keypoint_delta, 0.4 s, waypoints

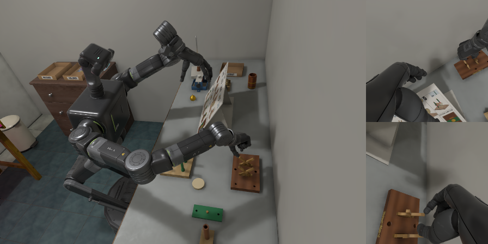R 159 781 664, 22 97 -13, 60 -3 80, 11, tips 15 28 125, 15 65 125, 7 43 74, -10 41 66, -22 39 59. L -6 503 847, 0 100 0, -99 0 15, 96, tips 15 12 123, 21 -106 124, 4 -106 125, -13 -107 122, -28 -104 102. Base. Camera 925, -8 66 75, 99 12 0

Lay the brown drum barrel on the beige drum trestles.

R500500501501500500500500500t500499500i500500500m500500499r500500500l500500500 L500500502501500498501500499 B521607404
